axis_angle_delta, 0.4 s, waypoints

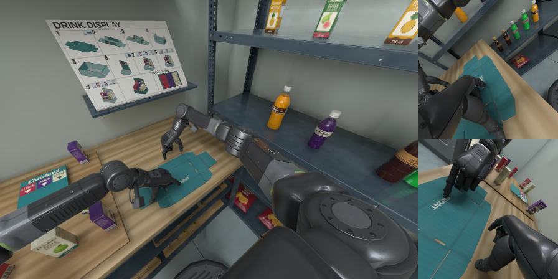R 580 -175 25, -1 0 -100, -8 100 0, 51, tips 15 2 125, 15 92 126, 6 43 75, -10 40 66, -21 40 59. L 410 -70 10, 0 -1 -100, -9 100 -1, 75, tips 15 14 121, 15 -107 123, 6 -43 75, -10 -40 66, -21 -39 60. Base. Head -34 40. Camera 77 -48 549, 62 -43 -66, -56 -83 2

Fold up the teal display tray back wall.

right position: 0.1 0.1 0.0; gripper: 5.1; thumb: 0.0 0.0 -0.1; index: 0.0 0.0 -0.1; middle: 0.0 0.0 0.0; ring: 0.0 0.0 0.0; little: 0.0 0.0 0.0
left position: 0.0 0.3 -0.8; rotation: 0.87 0.45 -0.21 0.5; gripper: 7.2; thumb: -0.1 0.2 -0.1; index: 0.1 1.1 0.3; middle: 0.0 0.0 0.1; ring: 0.0 0.0 0.1; little: 0.0 -0.1 0.0
base: 0.0 0.0 0.0
